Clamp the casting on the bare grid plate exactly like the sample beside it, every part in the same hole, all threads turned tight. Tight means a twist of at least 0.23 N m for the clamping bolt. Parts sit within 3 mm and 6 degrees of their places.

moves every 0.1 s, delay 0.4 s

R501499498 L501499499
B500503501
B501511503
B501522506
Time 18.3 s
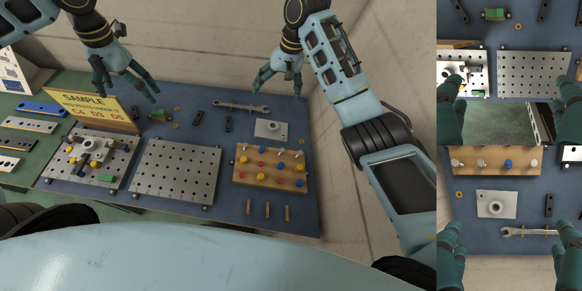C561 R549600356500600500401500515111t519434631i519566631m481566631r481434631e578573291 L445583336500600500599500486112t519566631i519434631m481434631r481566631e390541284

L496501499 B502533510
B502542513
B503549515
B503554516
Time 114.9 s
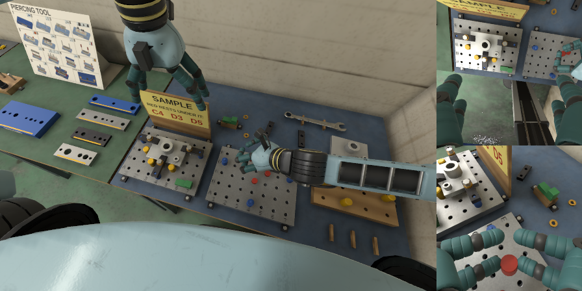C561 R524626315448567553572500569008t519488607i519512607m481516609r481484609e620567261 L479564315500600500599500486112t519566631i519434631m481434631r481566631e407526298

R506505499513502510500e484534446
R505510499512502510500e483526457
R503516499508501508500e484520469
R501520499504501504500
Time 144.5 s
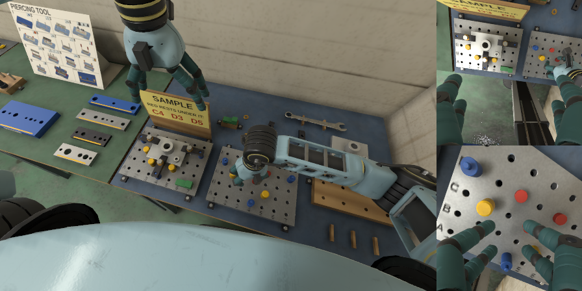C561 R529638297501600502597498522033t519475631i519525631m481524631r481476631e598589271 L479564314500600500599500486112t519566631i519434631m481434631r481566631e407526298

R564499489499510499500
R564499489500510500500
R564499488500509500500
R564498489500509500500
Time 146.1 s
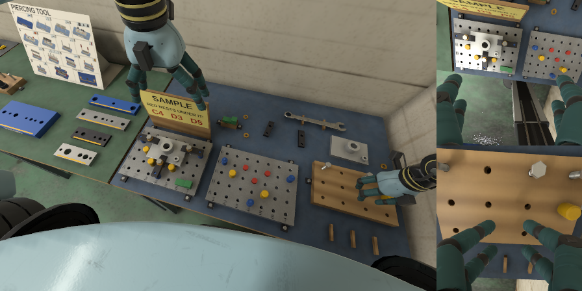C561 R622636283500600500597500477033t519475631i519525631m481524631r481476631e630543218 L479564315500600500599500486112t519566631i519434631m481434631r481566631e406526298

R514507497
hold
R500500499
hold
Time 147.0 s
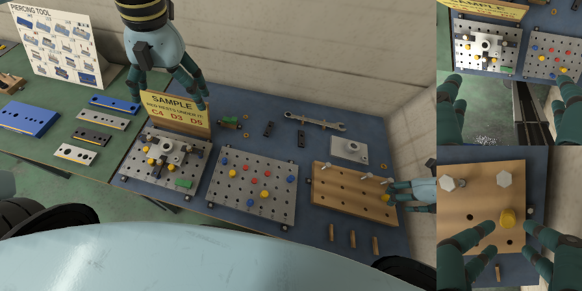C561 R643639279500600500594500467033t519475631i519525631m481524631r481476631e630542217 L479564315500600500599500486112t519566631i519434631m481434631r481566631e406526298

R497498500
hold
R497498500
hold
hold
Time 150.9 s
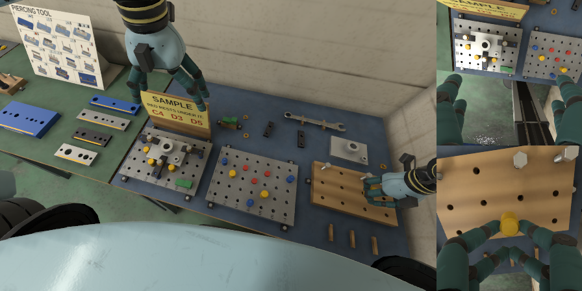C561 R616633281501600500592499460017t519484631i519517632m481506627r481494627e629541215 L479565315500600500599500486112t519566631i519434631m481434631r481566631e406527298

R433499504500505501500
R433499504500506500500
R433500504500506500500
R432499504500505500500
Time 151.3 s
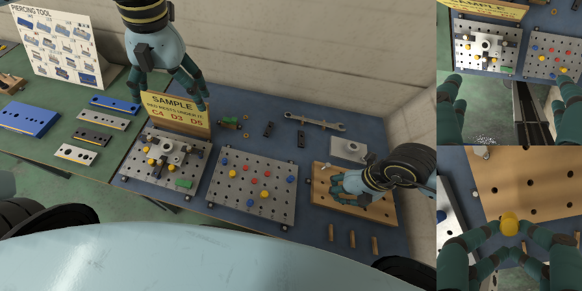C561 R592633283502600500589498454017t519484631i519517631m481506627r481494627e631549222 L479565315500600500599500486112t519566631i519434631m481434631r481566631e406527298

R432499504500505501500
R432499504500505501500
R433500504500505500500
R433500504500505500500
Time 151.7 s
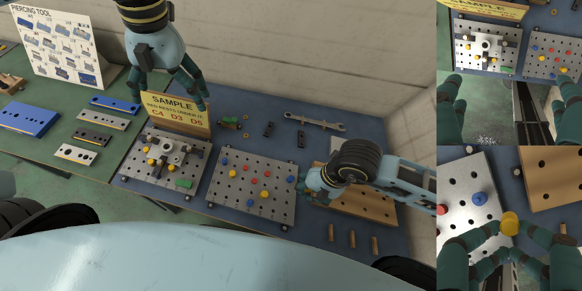C561 R568634284502600499585498448017t519484631i519517631m481506627r481494627e628565237 L479565315500600500599500486112t519566631i519434631m481434631r481566631e406527298

R433501504500505500500e447526549
R438506503500505500500e450516544
R446512503501504500500e455512533
R463517501501503501500e468510516
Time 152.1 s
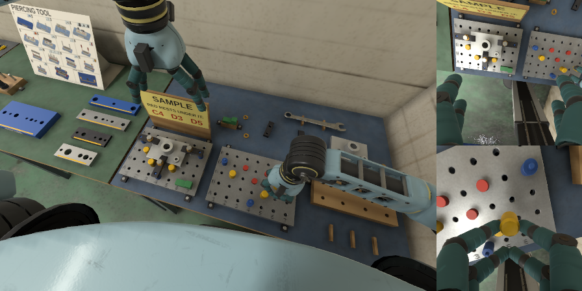C561 R544634286502600498582498442017t519484631i519517631m481506627r481494627e616583255 L479565315500600500599500486112t519566631i519434631m481434631r481566631e407526298

R479518500
R492513499
R499506499
hold
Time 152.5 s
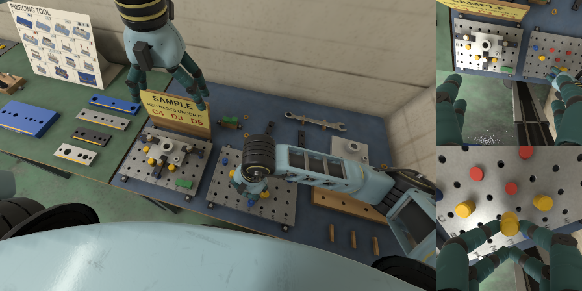C561 R523636287503600498578497438017t519484631i519517631m481506627r481494627e597591270 L479564314500600500599500486112t519566631i519434631m481434631r481566631e407526298

R501500499500500500500
hold
hold
hold
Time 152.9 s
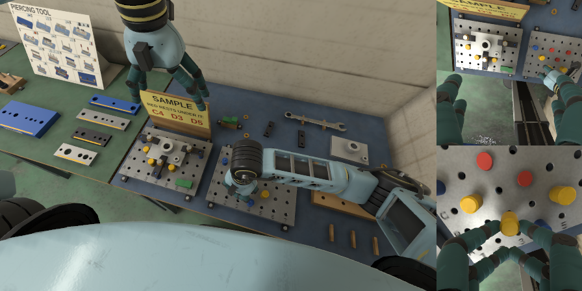C561 R520640288502600499577498437017t519484631i519517631m481506627r481494627e592593272 L479564315500600500599500486112t519566631i519434631m481434631r481566631e407526298

hold
R502499499
hold
R502499499
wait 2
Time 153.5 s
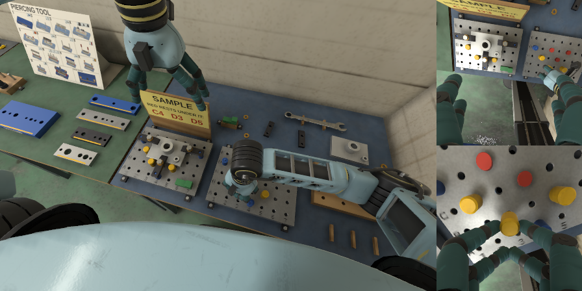C561 R520641288502600498577497437017t519484631i519517631m481506627r481494627e593593271 L479565315500600500599500486112t519566631i519434631m481434631r481566631e407526298

hold
R500501499
R499503498501500499500
R498504498
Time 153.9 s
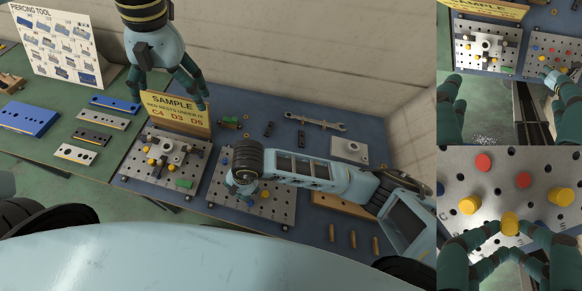C561 R520641288502600498577498437017t519484631i519517631m481506627r481494627e593593271 L479565315500600500599500486112t519566631i519434631m481434631r481566631e407526298

R499505499501500499500
R500506499
R500507499
R500507498
R500506499
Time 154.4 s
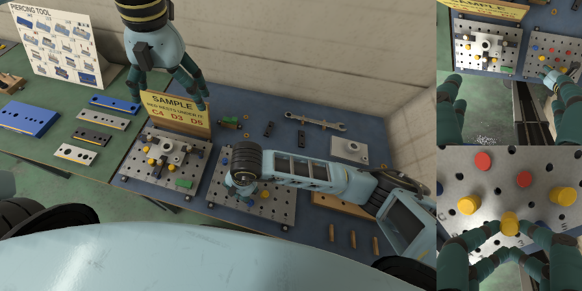C561 R520642288503600499577497437017t519484631i519517631m481506627r481494627e593593271 L479565315500600500599500486112t519566631i519434631m481434631r481566631e407526298

R501506499
R501506499
R501505499
R500503499
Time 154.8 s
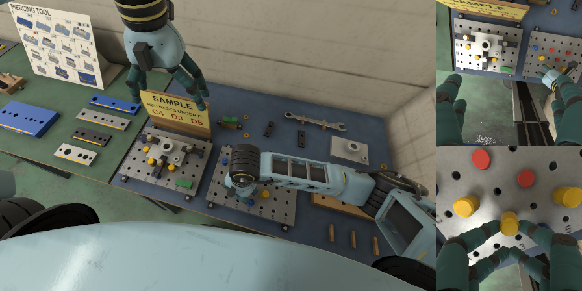C561 R520644287503600499577497437017t519484631i519517631m481506627r481494627e592594271 L479565315500600500599500486112t519566631i519434631m481434631r481566631e407526298

hold
hold
Rt500507498i500487495m500496498r500505498
Rt500501500i500499500m500499500r500501500
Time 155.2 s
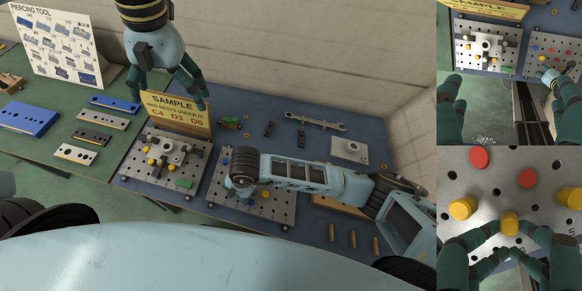C561 R520647288503600499577497437017t519484631i519517631m481506627r481494627e592594270 L479565315500600500599500486112t519566631i519434631m481434631r481566631e407526298

Rt500498500i500502500m500502500r500498500
Rt500496500i500504500m500504500r500496500
Rt500491500i500508499m500512501r500488501
Rt500484500i500515499m500520503r500480503
Rt500489500i500511499m500519503r500481503
Ri500506500m500515502r500486502
Rr500492501
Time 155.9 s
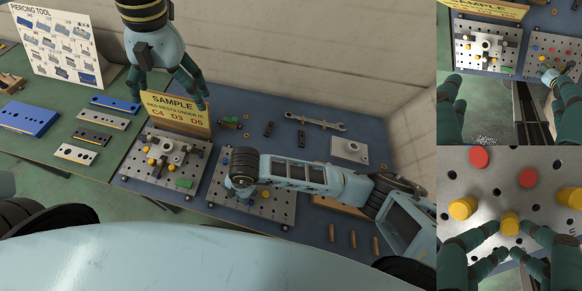C561 R520647288503600499577497437023t519481631i519521632m481508627r481491628e592594270 L479565315500600500599500486112t519566631i519434631m481434631r481566631e407526298

Rm500505501
R501495499
R501486499
R506477501r500499500
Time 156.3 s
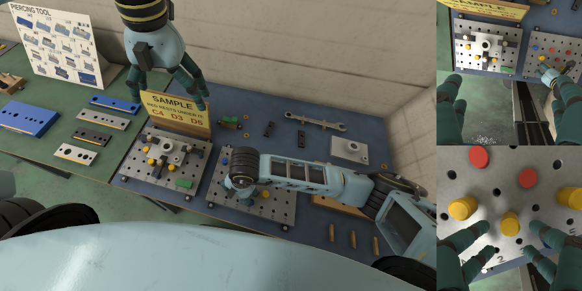C561 R520647288503600499577497437047t519468631i519532631m481528630r481472631e592594270 L479565315500600500599500486112t519566631i519434631m481434631r481566631e407526298

R518472506
R533475512
R547483517
R556491520500500500500
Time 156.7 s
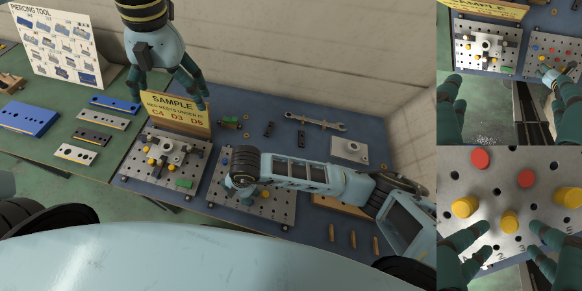C561 R520644288503600499577497437047t519468631i519532631m481531631r481469631e592594271 L479565315500600500599500486112t519566631i519434631m481434631r481566631e407526298

R560496522
R561498522
R561499522
R561499522500500500500
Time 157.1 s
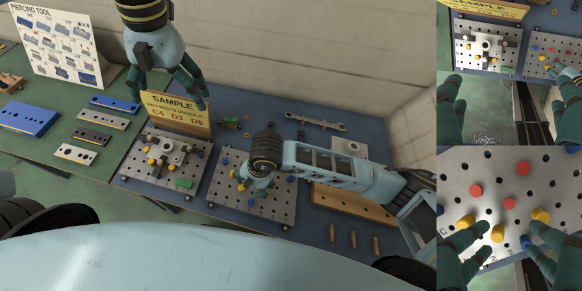C561 R532636292503600500577498437047t519468631i519532631m481531631r481469631e601588269 L479565315500600500599500486112t519566631i519434631m481434631r481566631e407526298

R561500522
R561500522
R561499523501501500500
R560499523
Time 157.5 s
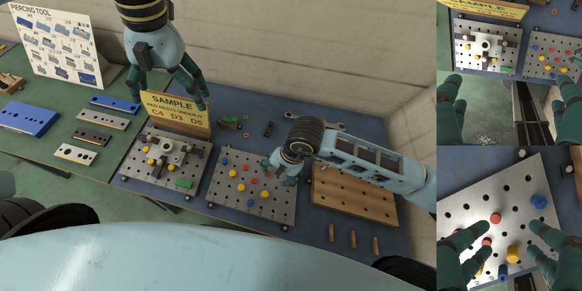C561 R554635301502600499578498437047t519468631i519532631m481531631r481469631e615580260 L479564315500600500599500486112t519566631i519434631m481434631r481566631e407526298

R560499523
R560499522
R560499522501500500500
R560499522
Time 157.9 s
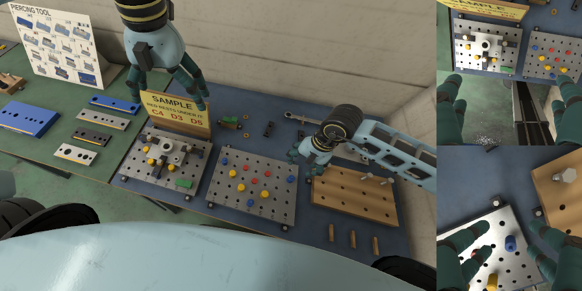C561 R576635309501600499577499437047t519468631i519532631m481531631r481469631e623572252 L479564315500600500599500486112t519566631i519434631m481434631r481566631e407526298

R561499522
R561499522
R560500522500500500500
R557504521
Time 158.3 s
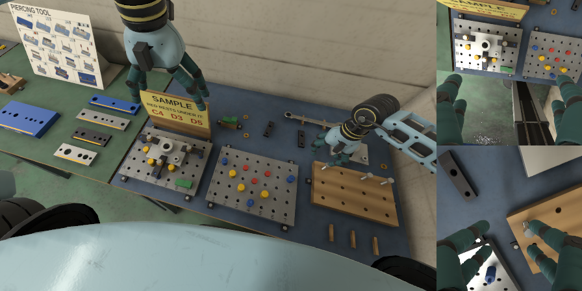C561 R597636318501600500577499436047t519468631i519532631m481531631r481469631e625568248 L479564315500600500599500486112t519566631i519434631m481434631r481566631e406526298

R552510519
R541515515501500499500
R526518510
R512516505
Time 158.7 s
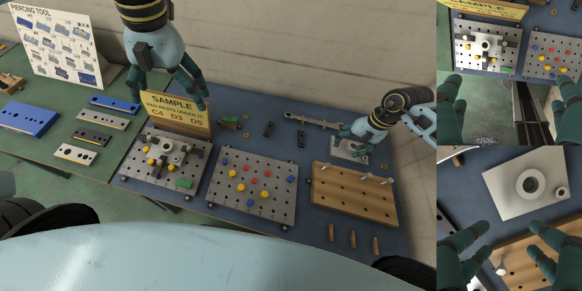C561 R619636326500600499577500437047t519468631i519532631m481531631r481469631e625567250 L479564315500600500599500486112t519566631i519434631m481434631r481566631e406526298

R503510501
hold
hold
hold
